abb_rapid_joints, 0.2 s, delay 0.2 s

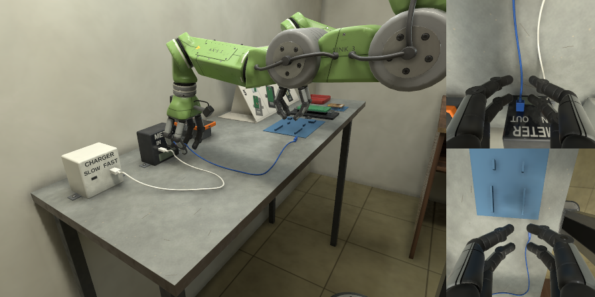R joints -5 -44 87 68 123 145 -57, 404 -168 81, 1 0 -100, -100 -8 -1, 20, tips 18 -18 147, 18 18 146, -18 18 146, -18 -18 147. L joints -6 -1 74 24 34 -109 -50, 593 142 49, 15 -1 -99, 1 100 -1, 25, tips 19 21 146, 18 -21 147, -18 -21 147, -18 21 147. Torso joints 738. Base. Camera 60 685 343, 55 -74 -38, -82 -57 -5
T_ROB_R: MoveAbsJ [-5.2,-44.0,87.2,68.4,122.6,144.5,-56.8], vmax, fine, tool0;
T_ROB_R: g_MoveTo 20.0;
T_ROB_R: Set_thumb [18.4,-18.0,146.5];
T_ROB_R: Set_index [18.4,17.9,146.4];
T_ROB_R: Set_middle [-18.4,18.2,146.4];
T_ROB_R: Set_ring [-18.4,-17.9,146.8];
T_ROB_L: MoveAbsJ [-6.3,-0.5,74.0,24.3,34.5,-108.5,-49.7], vmax, fine, tool0;
T_ROB_L: g_MoveTo 25.4;
T_ROB_L: Set_thumb [18.6,20.8,146.4];
T_ROB_L: Set_index [18.4,-20.5,146.5];
T_ROB_L: Set_middle [-18.4,-20.9,146.5];
T_ROB_L: Set_ring [-18.4,20.9,146.6];
Set_torso [737.5];
Set_base [0.0,0.0,0.0];

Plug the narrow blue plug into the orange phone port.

T_ROB_R: MoveAbsJ [-5.4,-49.2,84.0,74.9,125.6,140.6,-55.1], vmax, fine, tool0;
T_ROB_R: g_MoveTo 19.8;
T_ROB_R: Set_index [18.4,17.8,146.4];
T_ROB_R: Set_middle [-18.4,18.0,146.4];
T_ROB_R: Set_ring [-18.4,-17.7,146.9];
T_ROB_L: MoveAbsJ [-6.1,-4.5,80.3,27.6,39.3,-117.5,-54.6], vmax, fine, tool0;
T_ROB_L: g_MoveTo 25.7;
T_ROB_L: Set_thumb [18.6,21.0,146.4];
T_ROB_L: Set_index [18.4,-20.9,146.5];
T_ROB_L: Set_middle [-18.4,-20.8,146.6];
T_ROB_L: Set_ring [-18.4,20.7,146.5];
Set_base [0.1,0.0,0.0];
